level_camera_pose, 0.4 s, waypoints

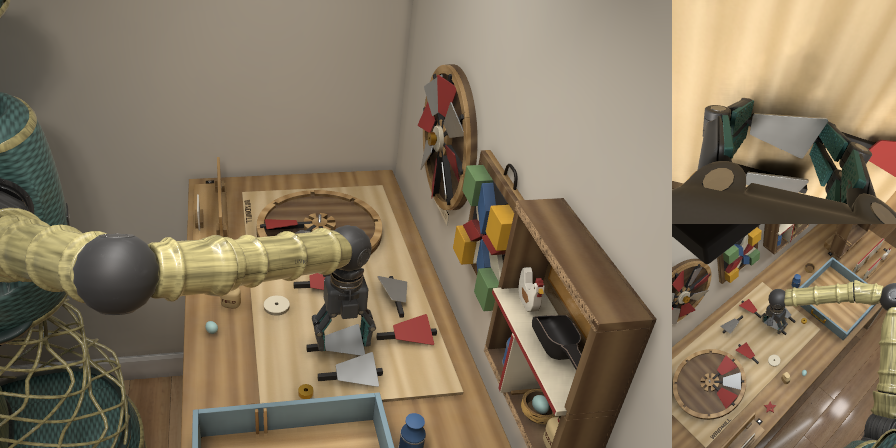R 54 1030 1075, 0 100 0, 98 0 19, 84. Camera 1065, 2 57 82, 100 -4 0
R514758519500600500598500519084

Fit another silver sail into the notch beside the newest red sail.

R514757519500600500598500519075
